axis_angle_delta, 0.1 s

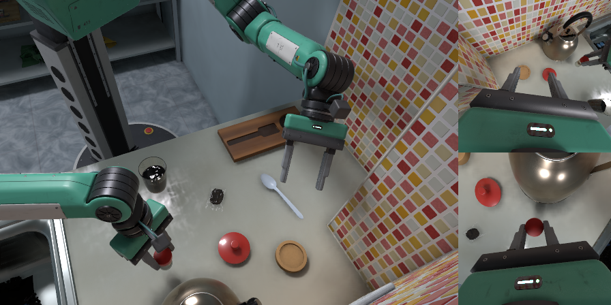R 610 -374 87, 34 2 -94, 3 -100 0, 37. L 779 -132 236, 27 -66 -70, -92 -38 1, 60. Base. Camera 809 -491 755, -28 51 -81, 83 56 7

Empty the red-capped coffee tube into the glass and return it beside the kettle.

right position: 0.0 0.0 -2.2; gripper: 0.1
left position: 1.4 0.2 0.5; rotation: 0.45 0.14 0.88 4.0
base: 0.0 0.0 0.0
